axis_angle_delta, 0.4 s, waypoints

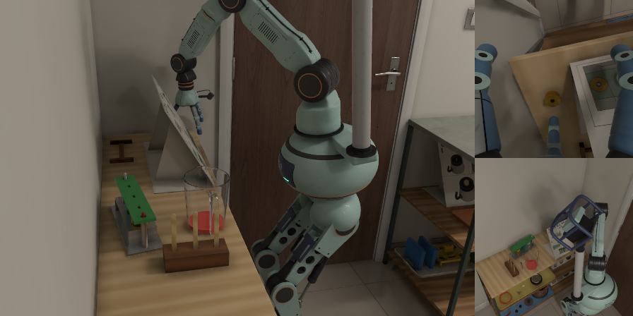R 332 -354 49, -8 2 -100, 67 75 -4, 142, tips 0 -82 147, 71 41 147, -71 41 146. Base. Camera 576 1390 697, -22 -89 -41, -97 23 3

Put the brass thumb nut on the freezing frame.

position: 0.0 0.0 -1.7; rotation: 0.25 0.97 0.01 0.7; thumb: 0.0 0.0 0.0; index: 0.0 0.0 0.0; middle: 0.0 0.0 0.0
base: 0.0 0.0 0.0
